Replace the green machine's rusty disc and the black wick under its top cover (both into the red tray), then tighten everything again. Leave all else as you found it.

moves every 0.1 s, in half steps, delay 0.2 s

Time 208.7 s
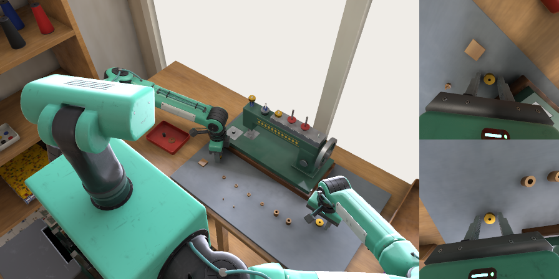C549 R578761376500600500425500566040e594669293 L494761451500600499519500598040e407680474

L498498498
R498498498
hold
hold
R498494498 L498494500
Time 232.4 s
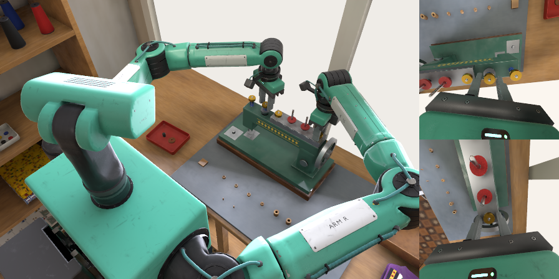C549 R577704426500600500557500582034e587644333 L538700461500600501440500580034e444653468

R498498498500384500500 L498498498500384500500e506504499
R498500498500386500500 L498500498502384500500
R498496498500384500500 L498498498502384500500e506500499
R498498498500384500500 L498498498500386500500
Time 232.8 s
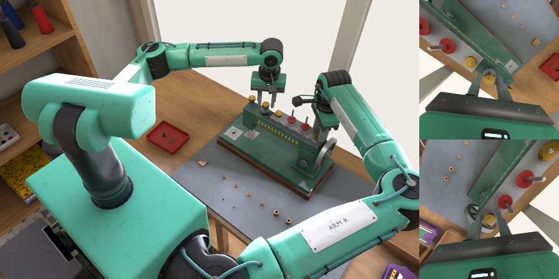C549 R577704426500600500468500595034e587646333 L538700461500600501400500498034e445653468

R498498498500386498500 L498496498500388498500
R498498498500406498500 L498498498502404500500e506502499
R498498498500428500500 L498498498502428500500
R498498498500460500500 L498498498500460500500
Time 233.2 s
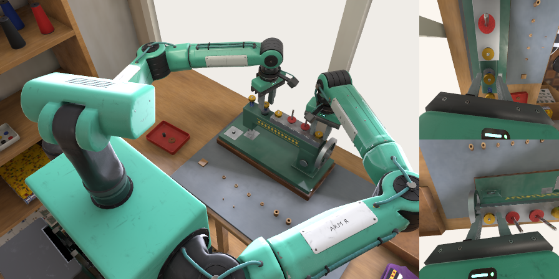C549 R577704426500600501411500545034e587647333 L538700461500600500430500429034e445653468

hold
L498498498
R498498498500500500466 L498498498500500500466
hold
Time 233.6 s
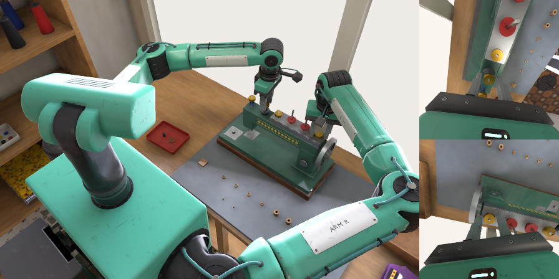C549 R577704426500600500404500529034e587647333 L538700461499600500443500418034e445653468

R498498498
hold
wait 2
R498498498500536500500 L498498498500536500500
R498498498500572500500 L498498498500572500500e506498499
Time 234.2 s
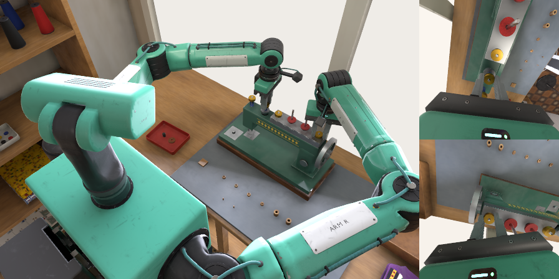C549 R577704426500600500404500528023e587647333 L538700461499600500443500418023e445653468

R498498498500596500500 L498498498500596500500
R498498498500606500500 L498498498500608498500
R498498498500614500500e495496511 L498498498498614500500e504498500
R498498498500616500500 L498498498498616500500
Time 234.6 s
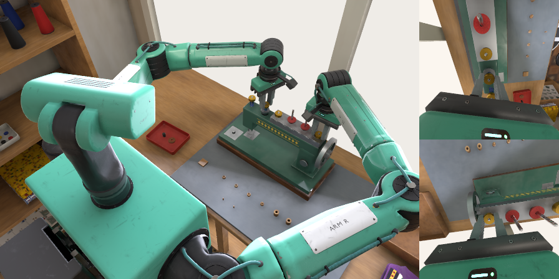C549 R577704426500600500431500572023e587647333 L537700461500600501410500456023e445653468

R498498498500616500500 L498498498500614500500
R498498498500616500500 L500498498500616500500
R498498498500614500500 L500498498498616500500e506500499
R498498498500614500500 L500498498498614500500
